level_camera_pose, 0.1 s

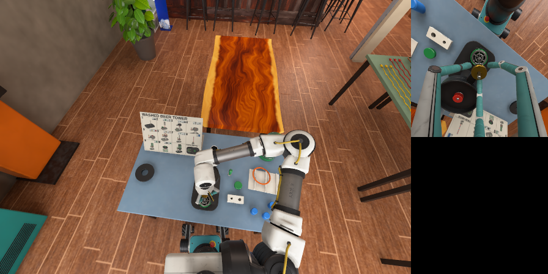R -8 923 214, -1 100 0, -100 -1 3, 46, tips 0 -29 199, 25 14 199, -26 15 200. Base. Camera 1115, 0 85 53, 100 0 0
R498731303499600500400499503046t500500500i500500500m500500500 B500500500

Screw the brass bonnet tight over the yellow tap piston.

R498731303500600499400500507043t500503500i497498500m503498499
